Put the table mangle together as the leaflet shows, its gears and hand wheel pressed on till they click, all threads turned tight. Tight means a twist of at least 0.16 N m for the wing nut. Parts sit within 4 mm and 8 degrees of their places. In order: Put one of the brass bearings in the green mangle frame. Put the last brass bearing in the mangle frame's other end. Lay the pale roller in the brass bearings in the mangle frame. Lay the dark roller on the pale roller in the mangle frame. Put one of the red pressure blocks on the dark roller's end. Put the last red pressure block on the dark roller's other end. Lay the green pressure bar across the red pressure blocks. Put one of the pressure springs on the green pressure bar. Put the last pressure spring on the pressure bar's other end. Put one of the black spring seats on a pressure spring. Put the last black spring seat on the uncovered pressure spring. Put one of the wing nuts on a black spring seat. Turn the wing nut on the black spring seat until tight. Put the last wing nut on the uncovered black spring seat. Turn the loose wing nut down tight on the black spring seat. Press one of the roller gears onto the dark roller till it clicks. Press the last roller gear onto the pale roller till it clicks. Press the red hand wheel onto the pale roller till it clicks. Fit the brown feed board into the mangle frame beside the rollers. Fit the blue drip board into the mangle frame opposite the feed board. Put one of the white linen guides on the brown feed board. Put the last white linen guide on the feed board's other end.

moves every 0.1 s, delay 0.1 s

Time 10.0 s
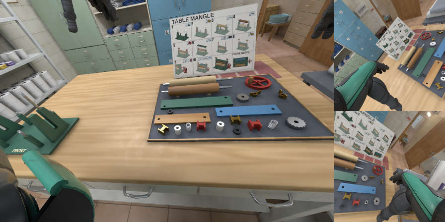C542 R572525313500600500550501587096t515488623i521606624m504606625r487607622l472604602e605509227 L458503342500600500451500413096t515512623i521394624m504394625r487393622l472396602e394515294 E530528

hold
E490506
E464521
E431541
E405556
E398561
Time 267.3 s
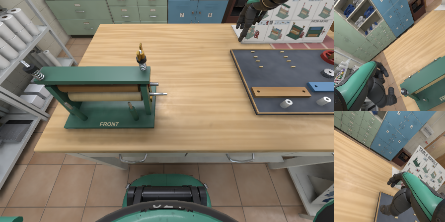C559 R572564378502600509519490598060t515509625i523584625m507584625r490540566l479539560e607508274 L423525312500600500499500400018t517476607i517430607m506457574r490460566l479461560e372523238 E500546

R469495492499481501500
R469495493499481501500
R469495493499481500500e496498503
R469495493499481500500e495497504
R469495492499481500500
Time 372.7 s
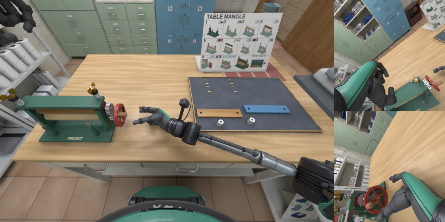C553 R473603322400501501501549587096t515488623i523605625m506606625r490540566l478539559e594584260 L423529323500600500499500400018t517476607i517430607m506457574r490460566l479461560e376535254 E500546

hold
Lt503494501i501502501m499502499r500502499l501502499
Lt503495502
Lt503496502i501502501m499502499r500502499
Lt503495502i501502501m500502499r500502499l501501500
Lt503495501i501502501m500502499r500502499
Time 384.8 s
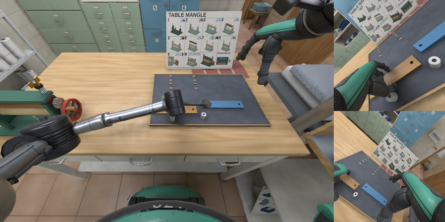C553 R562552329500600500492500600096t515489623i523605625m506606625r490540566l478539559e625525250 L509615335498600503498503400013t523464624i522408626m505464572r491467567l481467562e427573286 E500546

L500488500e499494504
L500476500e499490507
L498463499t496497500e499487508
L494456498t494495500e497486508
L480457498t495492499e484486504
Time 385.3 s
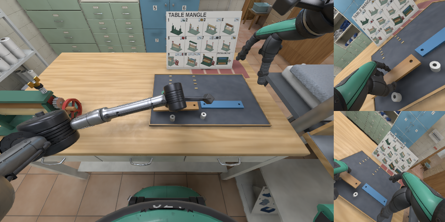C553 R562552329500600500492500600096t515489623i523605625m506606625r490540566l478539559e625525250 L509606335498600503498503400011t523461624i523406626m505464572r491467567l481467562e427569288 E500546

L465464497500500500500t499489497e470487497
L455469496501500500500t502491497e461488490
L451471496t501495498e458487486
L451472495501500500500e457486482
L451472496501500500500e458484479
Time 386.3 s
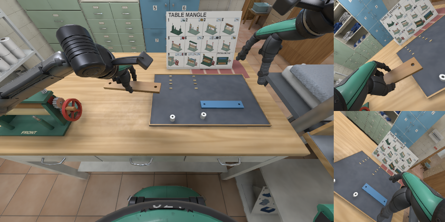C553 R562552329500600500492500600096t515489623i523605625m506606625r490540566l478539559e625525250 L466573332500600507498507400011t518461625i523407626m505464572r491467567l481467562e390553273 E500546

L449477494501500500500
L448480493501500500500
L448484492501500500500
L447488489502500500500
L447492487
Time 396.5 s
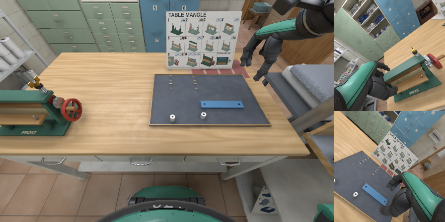C553 R562552329500600500492500600052t515507624i521574626m504573625r491533568l480534562e625525250 L355556302497599516510517402024t522472625i521401625m505464572r491467567l481467562e385512191 E500546

hold
hold
R501511504500501500500
R502523509
R504535515501502500500
R504542518501503501500
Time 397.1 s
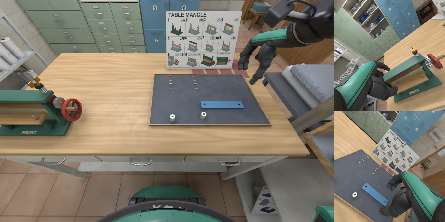C553 R563558332500600500493500600051t515507624i521573625m504573625r491533568l480534562e625526250 L355556302497599516510517402024t522472625i521401625m505464572r491467567l481467562e385512191 E500546

R504546519501503501500
R504547519501503501500
R504548519501503500500
R504547519502503500500
R504543518502503501500e495508511
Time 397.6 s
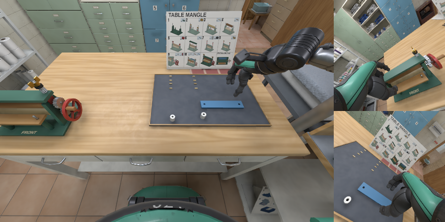C553 R565583342500600500498500600051t515507624i521573625m504573625r491533568l480534562e624532254 L355556302497599516510517402024t522472625i521401625m505464572r491467567l481467562e385512191 E500546

R504537516501503501500
R503528512501502500500
R502520508
R500510504
R500503501
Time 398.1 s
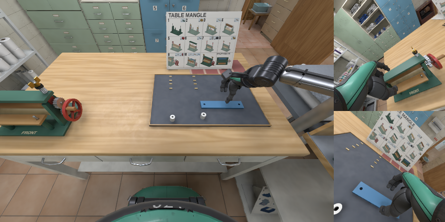C553 R566599348499600502502498600051t515507624i521573625m504573625r491533568l480534562e622536259 L355557302497599516510517402024t522472625i521401625m505464572r491467567l481467562e385512191 E500546

hold
hold
R504511503501500499500
R507522505501499499500
R505527504
R502525502
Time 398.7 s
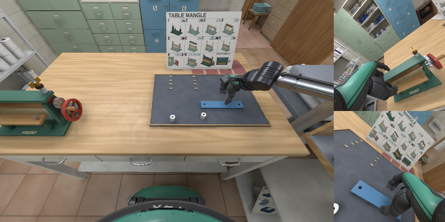C553 R568604349500600502501498600051t515507624i521573625m504573625r491533568l480534562e621538259 L355557302497599516510517402024t522472625i521401625m505464572r491467567l481467562e385512191 E500546

R501523500
R500519500
R500511500
hold
hold
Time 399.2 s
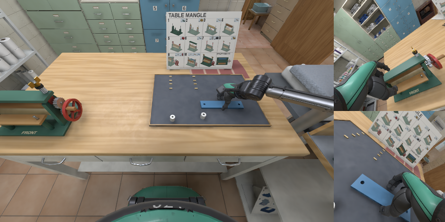C553 R568614350500600503501497600051t515506624i521573625m504573625r491533568l480534562e620541261 L355557302497599516510517402024t522472625i521401625m505464572r491467567l481467562e385512191 E500546

Rt499501500
Ri500496501m500494500
Ri501496501
Ri501496501m500494500
Ri501493500m500493499
Ri500493499m500493498
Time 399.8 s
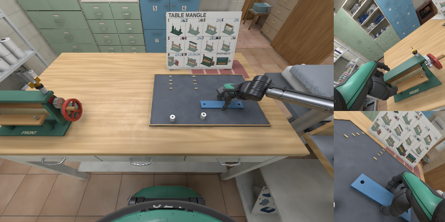C553 R569615350500600503501497600046t515507624i522569626m504567625r491533568l480534562e620541261 L355557302497599516510517402024t522472625i521401625m505464572r491467567l481467562e385512191 E500546

Ri500492498m500493498
Ri499492498m500492497
Rt501501500i499493498m500492497
Ri499493498m500492496
Rt501505501i499493498m500492497
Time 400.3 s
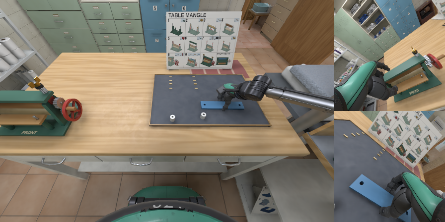C553 R569615350500600503501497600041t515503624i521559625m504558623r491533568l480534562e620541261 L355557302497599516510517402024t522472625i521401625m505464572r491467567l481467562e385512191 E500546

Rt500508501
Rt499509502
hold
R500498500
R500489500
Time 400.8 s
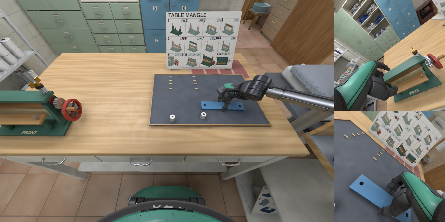C553 R569614350500600503501497600040t515501625i521556624m503555623r491533568l480534562e620541261 L355557302497599516510517402024t522472625i521401625m505464572r491467567l481467562e385512191 E500546

R500477500
R498464500
R494457499e502486499
R480459500499500500500e497489509
R464467501497500500500e489493523
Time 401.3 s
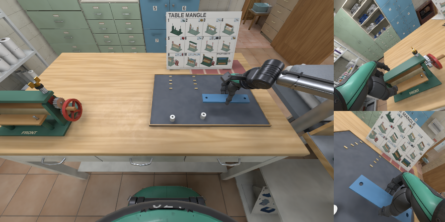C553 R567599350500600503501497600040t515501625i521556624m503555623r491533568l480534562e621537259 L355557302497599516510517402024t522472625i521401625m505464572r491467567l481467562e385512191 E500546

R453475502496500500500e482496532 L500500500
R449477503496500500500e478495535
R449477502497500500500
R450479501497500500500
R449478502497500501500
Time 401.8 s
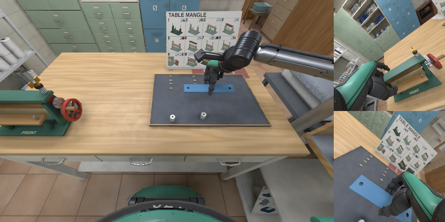C553 R545587351500600498501502600040t515501625i521556624m503555623r491533568l480534562e612534274 L355556302497599516510517402024t522472625i521401625m505464572r491467567l481467562e385512191 E500546

R449478502496500501500e466491532
R449478502496500500500e462489531
R449478502497500500500e462489527
R449479502497500501500e458490525
R450478502497500501500e458490521
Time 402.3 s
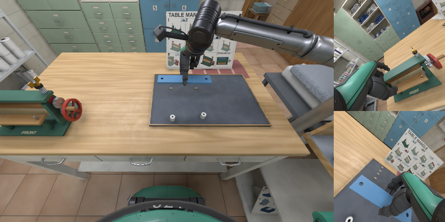C553 R515574352499600491501509600040t515501625i521556624m503555623r491533568l480534562e594530291 L355556302497599516510517402024t522472625i521401625m505464572r491467567l481467562e385511191 E500546

R450479502497500501500e456489518
R450478502497500501500
R450478501497500500500
R450478501497500500500
R453481501497500501500
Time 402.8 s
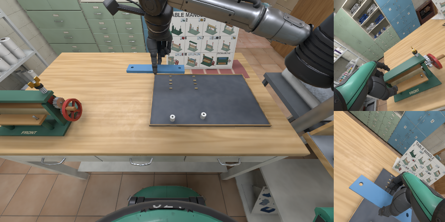C553 R489563353498599484502516599040t515501625i521556624m503555623r491533568l480534562e570524300 L355556302497599516510517402024t522472625i521401625m505464572r491467567l481467562e385512191 E500546

R459483502498500501500
R469486501
R478490501499500501500
R489494501
hold
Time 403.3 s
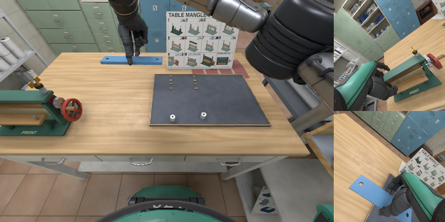C553 R471556354497598480501520598040t515501625i521556624m503555623r491533568l480534562e549520301 L355556302497599516510517402024t522472625i521401625m505464572r491467567l481467562e385512191 E500546

hold
hold
hold
hold
B500503500
B500508500
